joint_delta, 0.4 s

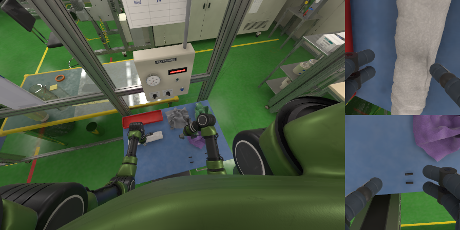R joints 6 -23 128 41 -105 95, 307 -176 1047, 0 -1 -100, 0 -100 1, 50, tips 0 -34 146, 12 33 146, -12 33 147. L joints -12 -3 83 5 -100 16, 436 145 875, 35 2 -94, -94 -5 -35, 67, tips 0 43 145, 12 -42 146, -12 -41 147. Torso joints 837. Base. Camera 94 -15 1823, 45 -11 -88, -23 -97 0

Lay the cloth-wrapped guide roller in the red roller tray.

R500500500500500500501t500500500i500500500m500500500 L505524468503477497499t500499500i500501500m500501500 B500500500
